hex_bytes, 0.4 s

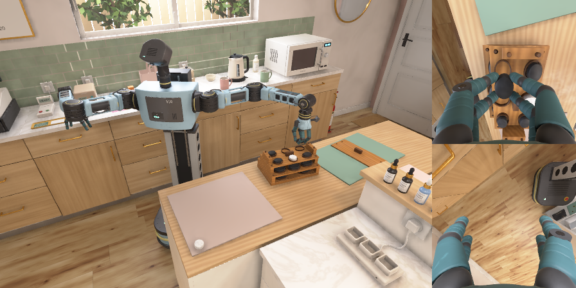R -874 735 1392, 0 100 0, 99 0 -17, 112, tips 19 -66 131, 19 66 131, -19 66 131, -19 -66 131. L 424 749 1177, -1 100 -1, 28 0 -96, 16, tips 19 16 130, 19 -16 130, -19 -16 131, -19 16 130. Base. Camera 916, -2 54 84, 100 4 0

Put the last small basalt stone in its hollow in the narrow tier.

8008008008008008000008008008008008008008008008008008008008177EF8AC800800800F6B8008008008008008008007E5816800824821800800800
